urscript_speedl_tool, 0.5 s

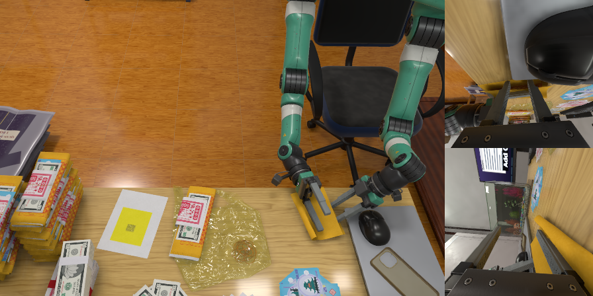R 300 941 546, 26 0 -97, 1 100 0, 79. L 357 983 595, -60 80 -7, 12 0 -99, 37. Base. Camera 998, 2 76 65, 100 -2 0

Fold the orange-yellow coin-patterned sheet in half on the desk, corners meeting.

speedl(in_tool([0.008, 0.000, -0.006, 0.00, 0.00, 0.00]), a=5) # right
rq_move(0) # right
speedl(in_tool([0.000, 0.010, 0.000, 0.09, 0.01, 0.12]), a=5) # left
rq_move(135) # left
set_base([0.000, 0.000, 0.000])
